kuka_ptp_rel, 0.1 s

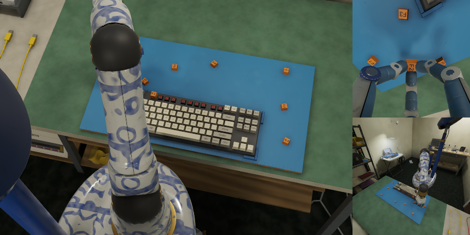R joints -17 29 7 100 -4 51 -96, 493 182 936, 0 1 -100, -53 85 1, 9, tips 0 -15 147, 13 9 147, -6 4 146. Torso joints 524. Base. Camera -254 -189 2132, 44 13 -89, 22 -97 -3

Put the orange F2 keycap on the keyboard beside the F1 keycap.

PTP_REL {A1 -0.80, A2 -1.40, A3 -2.35, A4 2.10, A5 1.39, A6 -0.75, A7 8.91}
GRIP(0.0)
